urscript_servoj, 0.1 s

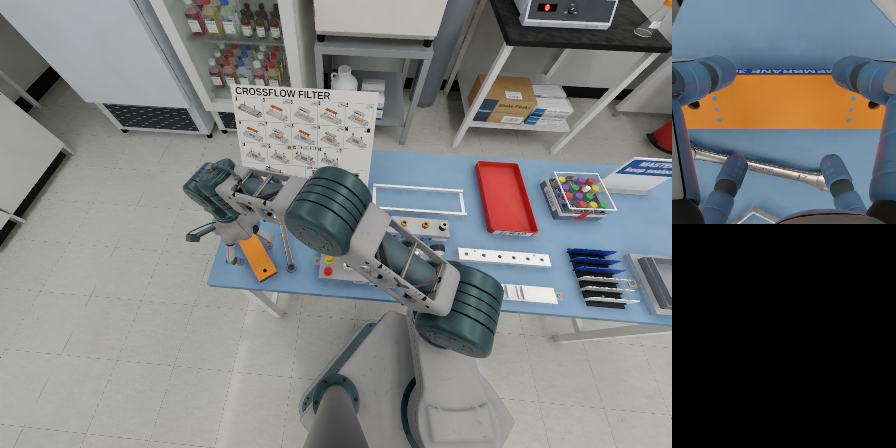R joints -45 -61 54 66 0 61 75, 37 596 60, 0 0 -100, 85 52 0, 100, tips 0 -60 157, 60 0 157, 0 59 157, -59 0 157. Torso joints 592. Base. Head 43 62. Camera -14 208 744, 34 32 -89, 69 -73 0
servoj([-0.7801, -1.0733, 0.9353, 1.1464, -0.0072, 1.0607, 1.3128])
rq_move(97)
set_thumb([0.000, -0.060, 0.157])
set_index([0.060, 0.000, 0.157])
set_middle([0.000, 0.059, 0.157])
set_ring([-0.059, 0.000, 0.157])
set_torso([0.592])
set_base([0.000, 0.000, 0.0000])
set_head([0.7581, 1.0870])

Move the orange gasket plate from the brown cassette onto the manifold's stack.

servoj([-0.7808, -1.0724, 0.9462, 1.1467, -0.0072, 1.0495, 1.3120])
rq_move(96)
set_ring([-0.060, 0.000, 0.157])
